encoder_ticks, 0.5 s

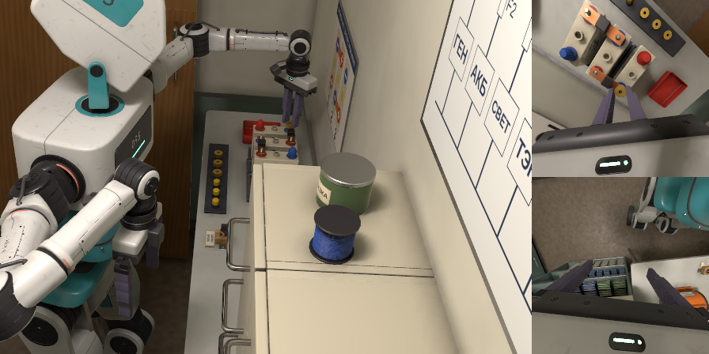R joints 112 74 -80 140 -62 105 -110, 262 -270 288, 0 0 -100, 0 100 0, 128. L joints 96 84 -92 75 90 -94 50, 399 612 187, 0 0 -100, -86 51 0, 26. Torso joints 394. Base. Camera 626 -1148 1253, -13 80 -59, 97 22 9
3327,2891,1132,3636,1346,3238,794,128,3144,2998,1000,2900,3067,978,2622,26,394,0,0,2048

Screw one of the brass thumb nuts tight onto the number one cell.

3321,2894,1129,3641,1338,3233,793,128,3110,2998,1029,2899,3067,980,1859,19,398,0,0,2048
